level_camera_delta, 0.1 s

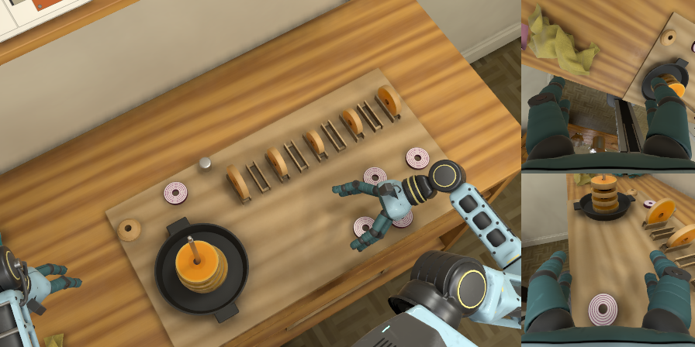R 170 1312 448, -85 49 -22, -25 0 97, 112, tips 19 -64 131, 19 64 131, -19 64 131, -19 -64 131. L -399 1115 222, 0 100 0, 62 0 78, 112, tips 19 66 131, 19 -66 131, -19 -66 131, -19 66 131. Base. Camera 1408, -2 92 39, 100 2 0

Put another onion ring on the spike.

R539512500501508493500t500501500i500500500m500500500r500500500 L500500500500500500500 B500500500
